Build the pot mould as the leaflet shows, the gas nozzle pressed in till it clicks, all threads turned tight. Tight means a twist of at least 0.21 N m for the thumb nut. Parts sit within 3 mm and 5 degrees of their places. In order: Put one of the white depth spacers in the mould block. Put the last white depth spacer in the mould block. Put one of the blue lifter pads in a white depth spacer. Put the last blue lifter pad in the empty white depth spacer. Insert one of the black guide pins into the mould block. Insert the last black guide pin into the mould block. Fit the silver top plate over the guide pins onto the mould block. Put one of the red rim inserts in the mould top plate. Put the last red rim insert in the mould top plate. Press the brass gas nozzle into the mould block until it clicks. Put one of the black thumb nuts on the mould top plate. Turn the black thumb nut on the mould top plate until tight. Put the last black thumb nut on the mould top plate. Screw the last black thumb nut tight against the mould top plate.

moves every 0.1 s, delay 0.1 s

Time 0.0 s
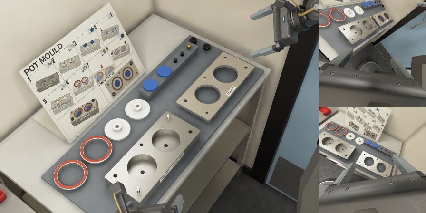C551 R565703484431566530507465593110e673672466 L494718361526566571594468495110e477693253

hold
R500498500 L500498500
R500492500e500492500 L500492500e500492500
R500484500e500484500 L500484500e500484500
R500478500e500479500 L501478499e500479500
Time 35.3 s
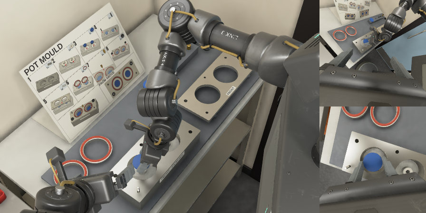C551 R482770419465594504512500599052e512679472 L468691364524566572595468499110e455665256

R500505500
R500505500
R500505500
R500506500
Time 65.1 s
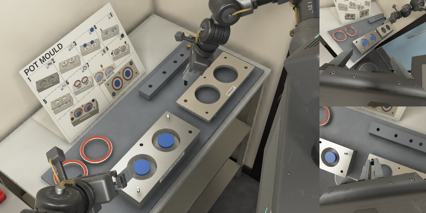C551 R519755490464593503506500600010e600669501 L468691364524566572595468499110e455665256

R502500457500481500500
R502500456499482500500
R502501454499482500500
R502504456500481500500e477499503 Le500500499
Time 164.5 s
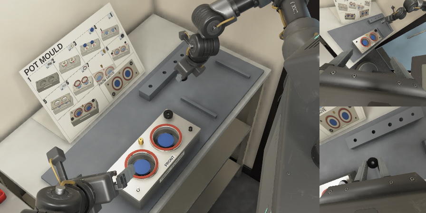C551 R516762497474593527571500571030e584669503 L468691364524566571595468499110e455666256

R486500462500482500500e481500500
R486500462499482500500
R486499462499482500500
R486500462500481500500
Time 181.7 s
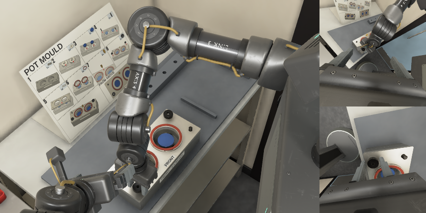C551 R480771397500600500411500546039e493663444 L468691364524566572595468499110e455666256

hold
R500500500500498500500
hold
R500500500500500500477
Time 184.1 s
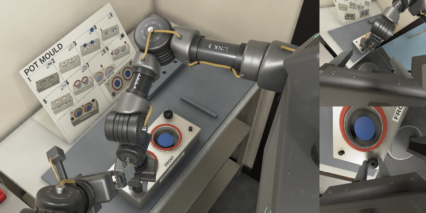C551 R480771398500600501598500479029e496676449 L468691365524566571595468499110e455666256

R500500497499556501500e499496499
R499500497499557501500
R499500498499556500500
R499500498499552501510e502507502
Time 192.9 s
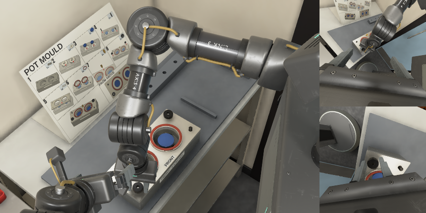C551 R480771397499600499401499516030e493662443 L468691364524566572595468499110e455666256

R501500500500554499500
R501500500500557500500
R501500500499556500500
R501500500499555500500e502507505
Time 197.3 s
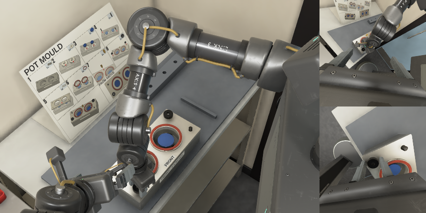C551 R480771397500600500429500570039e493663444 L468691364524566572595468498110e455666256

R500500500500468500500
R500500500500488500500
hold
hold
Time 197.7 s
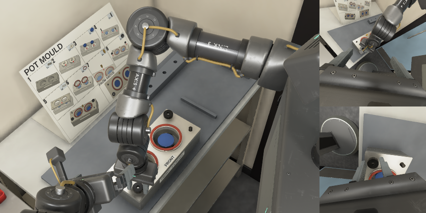C551 R480771397500600500404500529039e493662443 L468691364524566572595468499110e455666256

R500500500500502500477
R500500500500507500461
R500500500500525500500
R500500500500544500500
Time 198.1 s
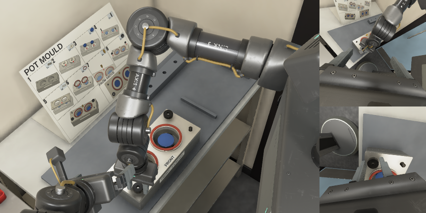C551 R480771397500600500405500533039e493662443 L468691364524566572595468499110e455666256

R501500500500554500500
R501500500500555500500
R501500499499555500500
R501500499499555500500e502508505
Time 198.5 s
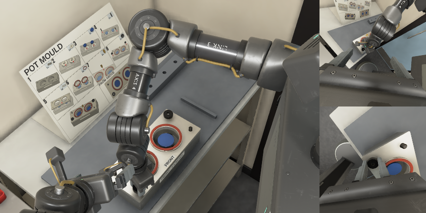C551 R480771397500600500451500587029e494667445 L468691364524566572595467499110e455666256

R501500499499555500500
R501500499499555500500
R501500498499555500500
R501500498499555500500
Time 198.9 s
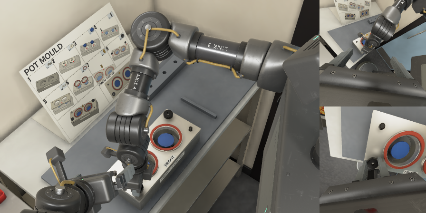C551 R480771398500600500530500596029e495671447 L468691364524566572595468499110e455666256

R501500498499555500500
R501500498499556500500e503507505
R501500498499555500500
R501500497499553500500
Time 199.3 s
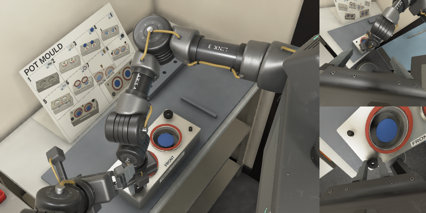C551 R480771398500600501590500543029e496675449 L468691365524566571595468499110e455666256

R500500497499542501500
R500500497499531501500
R500500497499526501500e499495499
R500500497499525501500e498491498
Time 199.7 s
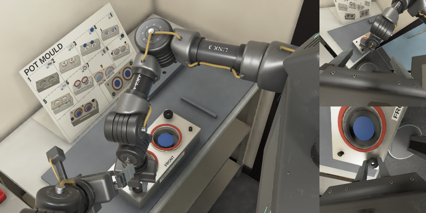C551 R480771398500600500598500482029e496678450 L468691365524566571595468499110e455666256

R500500497499525501500
R500500497499524501500
R499500497499520500500
R499500497499516500500
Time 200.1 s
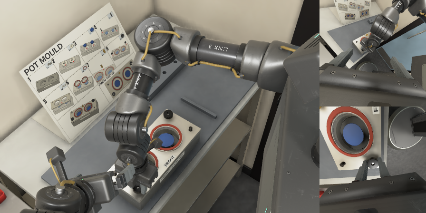C551 R480771398500600500585500448029e496677450 L468691365524566571595468499110e455666256

R499500498499512500500
R499500498499509501500
R500500499500499500500
hold
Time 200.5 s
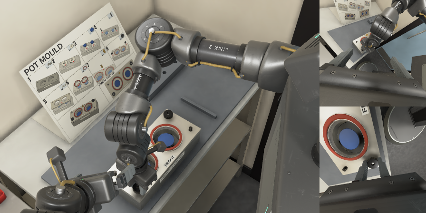C551 R480771398500600500576500435029e497678450 L468691364524566572595468499110e455666256

hold
hold
hold
R500500500500504500500
R500500500500509500500e499496499
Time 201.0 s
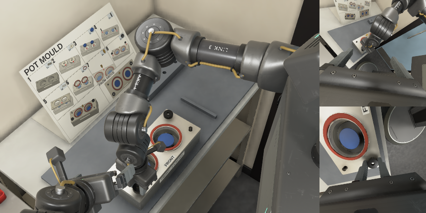C551 R480771398500600500577500436029e496678450 L468691364524566572595468499110e455666256

R500500500500513500500e497490496
R500500500500514500500
R500500500500511500500
R500500500500508500500
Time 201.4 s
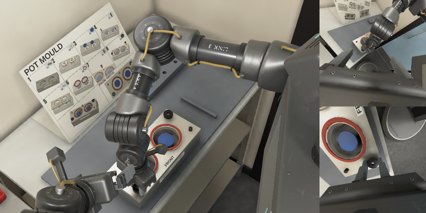C551 R480771398500600500568500427029e496675449 L468691364524566572595468499110e455666256

R500500500500507500500
R500500500500506500500
R500500500500506500500
R500500500500506500500
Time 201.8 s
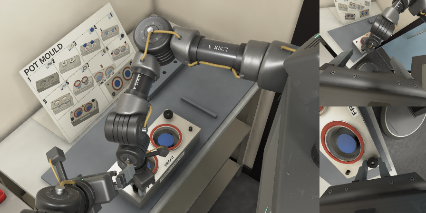C551 R480771398500600500563500422030e496676449 L468691364524566572595468499110e455666256

hold
hold
hold
R501500500500502500510
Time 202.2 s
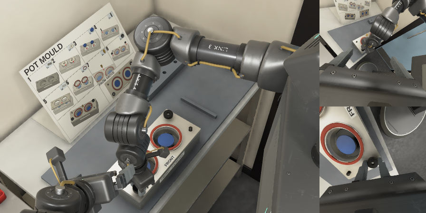C551 R480771398500600500560500420030e496676449 L468691364524566572595468499110e455666256

hold
hold
hold
R500494500
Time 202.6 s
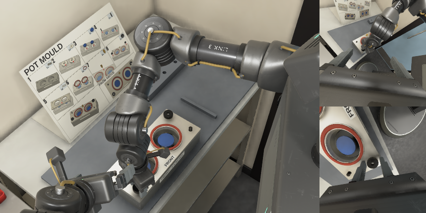C551 R480771398500600500558500419040e496676449 L468691364524566572595468499110e455666256

R500485500
R500475501501497499524e497474498
R501467502502492498500e496460495
R502462503503487497540e497457492
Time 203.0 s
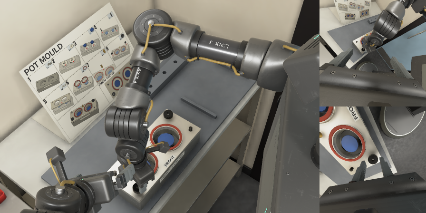C551 R480764398501600501561500421040e496671449 L468692364524566571595468499110e455666256

R503460505503485496540e500454492
R505461509504485496529e503454493
R505461512504485496500e506459496
R504460514504485497500e509458497
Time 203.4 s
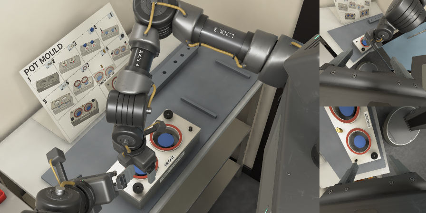C551 R482747401505600507576501436090e496651447 L468691364524566572595468499110e455666256

R505463516505485497500e511456495
R506467515504487497500e512462497
R505474512503490498500
R503483509502493498500
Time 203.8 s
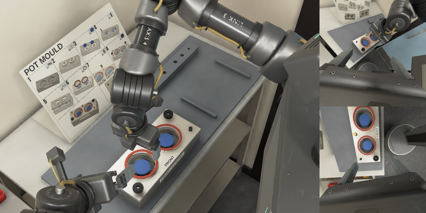C551 R484732407507599514588500453090e500634446 L468691364524566572595468498110e455666256

hold
hold
hold
hold
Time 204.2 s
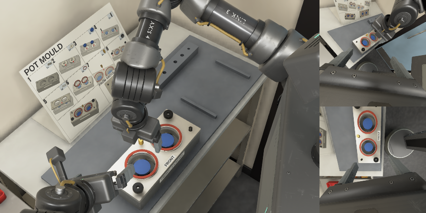C551 R484729409508599515590500457090e502630446 L468691364524566572595468499110e455666256

hold
hold
hold
hold
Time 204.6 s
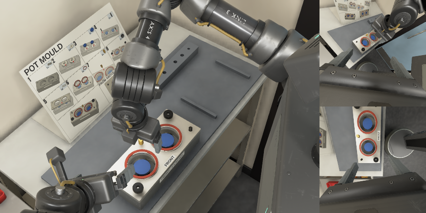C551 R485729408508599515590500457090e502630446 L468691364524566572595468499110e455666256

hold
hold
hold
hold
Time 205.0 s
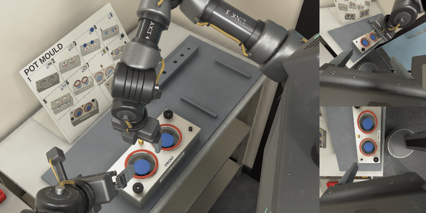C551 R484729408508599515590500457090e502630446 L468691364524566572595468499110e455666256

hold
hold
hold
hold
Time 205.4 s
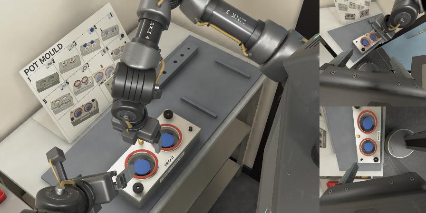C551 R485729408508599515590500457090e502630446 L468691364524566572595468499110e455666256

done
